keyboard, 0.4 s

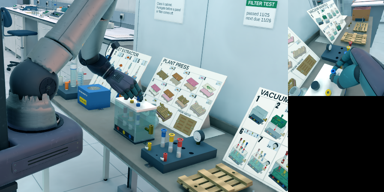R 1 371 1224, 52 73 44, 65 0 -76, 2, tips 15 34 124, 16 57 125, 7 45 63, -10 43 56, -22 42 50. Base. Camera 1340, 2 29 96, 100 -7 0

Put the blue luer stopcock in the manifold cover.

> d1 f2 x2
